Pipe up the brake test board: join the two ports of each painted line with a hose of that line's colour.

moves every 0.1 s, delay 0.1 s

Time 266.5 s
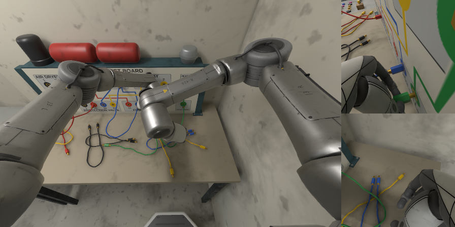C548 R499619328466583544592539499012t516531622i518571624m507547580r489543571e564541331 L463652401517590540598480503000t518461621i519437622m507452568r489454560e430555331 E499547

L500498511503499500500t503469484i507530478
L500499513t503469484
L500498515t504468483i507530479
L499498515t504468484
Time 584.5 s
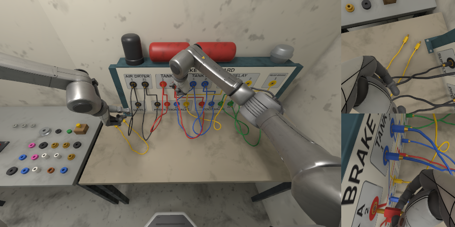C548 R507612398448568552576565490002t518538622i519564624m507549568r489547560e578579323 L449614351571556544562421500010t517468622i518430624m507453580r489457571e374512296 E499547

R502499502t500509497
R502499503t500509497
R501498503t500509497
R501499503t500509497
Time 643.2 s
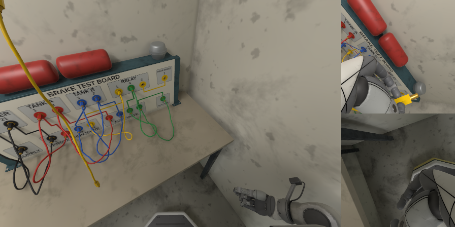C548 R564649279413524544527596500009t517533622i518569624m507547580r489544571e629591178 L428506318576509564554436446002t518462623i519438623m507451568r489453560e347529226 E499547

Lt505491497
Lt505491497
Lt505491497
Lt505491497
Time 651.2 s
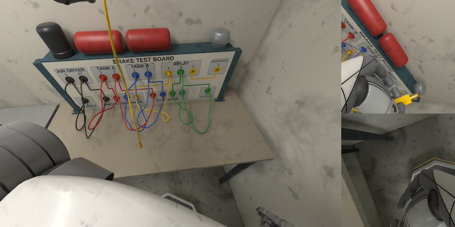C552 R579647251437524574525596490009t517533622i518569624m507547580r489544571e600589133 L469505339595509530529436429002t518462623i519438623m507451568r489453560e358527286 E522552

Lt505491497
Lt505491497
Lt505491497
Lt505491497
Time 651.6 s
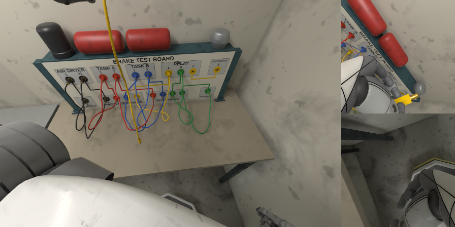C552 R579647251437524574525596490009t517533622i518569624m507547580r489544571e600589133 L469505339595509530529436429002t518462623i519438623m507451568r489453560e358527286 E522552

Lt505491497
Lt505491497
Lt505491497
Lt505491497
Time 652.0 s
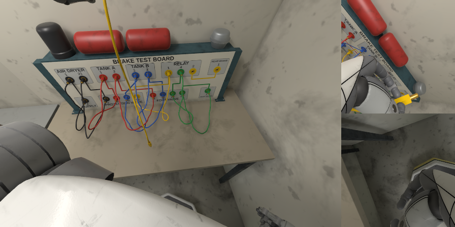C552 R579647251437524574525596490009t517533622i518569624m507547580r489544571e600589133 L469505339595509530529436429002t518462623i519438623m507451568r489453560e358527286 E522552

Lt505491497
Lt505491497
Lt505491497
Lt505491497
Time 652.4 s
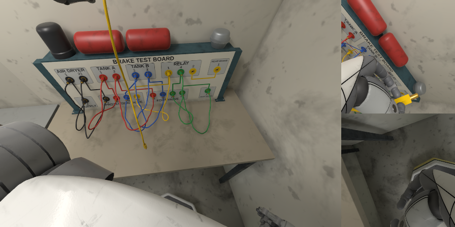C552 R579647251437524574525596490009t517533622i518569624m507547580r489544571e600589133 L469505339595509530529436429002t518462623i519438623m507451568r489453560e358527286 E522552

Lt505491497
Lt505491497
Lt505491497
Lt505491497
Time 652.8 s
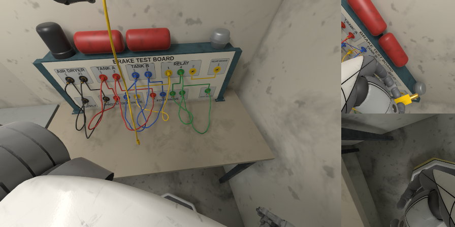C552 R579647251437524574525596490009t517533622i518569624m507547580r489544571e600589133 L469505339595509530529436429002t518462623i519438623m507451568r489453560e358527286 E522552

Lt505491497
Lt505491497
Lt505491497
Lt505491497
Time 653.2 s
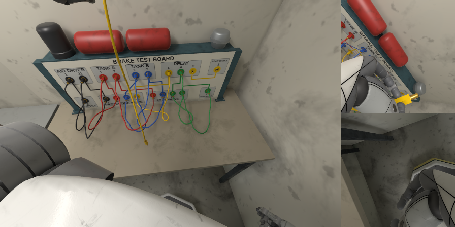C552 R579647251437524574525596490009t517533622i518569624m507547580r489544571e600589133 L469505339595509530529436429002t518462623i519438623m507451568r489453560e358527286 E522552

Lt505491497
Lt505491497
Lt505491497
Lt505491497
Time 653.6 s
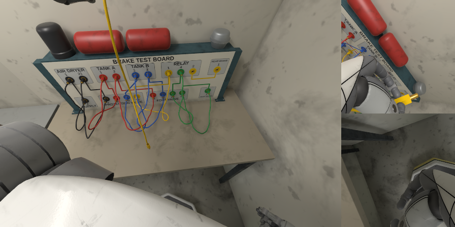C552 R579647251437524574525596490009t517533622i518569624m507547580r489544571e600589133 L469505339595509530529436429002t518462623i519438623m507451568r489453560e358527286 E522552

Lt505491497
Lt505491497
Lt505491497
Lt505491497
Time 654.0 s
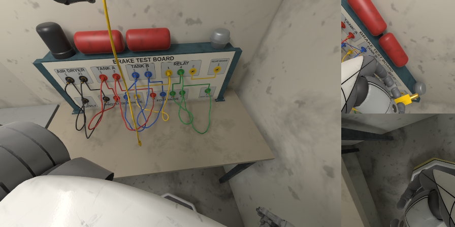C552 R579647251437524574525596490009t517533622i518569624m507547580r489544571e600589133 L469505339595509530529436429002t518462623i519438623m507451568r489453560e358527286 E522552

Lt505491497
Lt505491497
Lt505491497
Lt505491497
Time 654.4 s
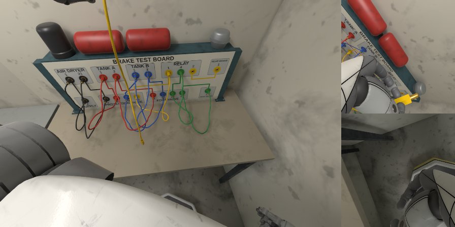C552 R579647251437524574525596490009t517533622i518569624m507547580r489544571e600589133 L469505339595509530529436429002t518462623i519438623m507451568r489453560e358527286 E522552

Lt505491497
Lt505491497
Lt505491497
Lt505491497
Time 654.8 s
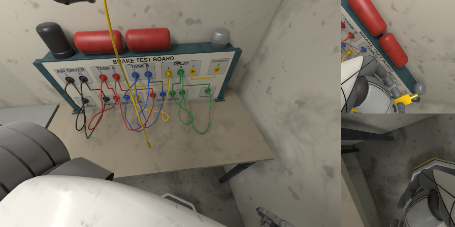C552 R579647251437524574525596490009t517533622i518569624m507547580r489544571e600589133 L469505339595509530529436429002t518462623i519438623m507451568r489453560e358527286 E522552

Lt505491497
Lt505491497
Lt505491497
Lt505491497
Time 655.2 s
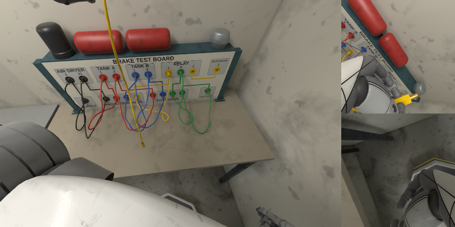C552 R579647251437524574525596490009t517533622i518569624m507547580r489544571e600589133 L469505339595509530529436429002t518462623i519438623m507451568r489453560e358527286 E522552

Lt505491497
Lt505491497
L502500498t505491497
L510502495t505491497
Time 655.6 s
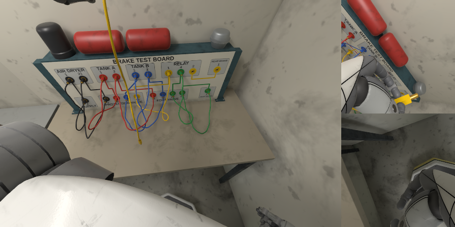C552 R579647251437524574525596490009t517533622i518569624m507547580r489544571e600589133 L469505339595509530529436429002t518462623i519438623m507451568r489453560e358527286 E522552

L521504491t505491497
L535509488498498503500t505491497
L546515488496496505500t505491497
L552520492494494507500t505491497
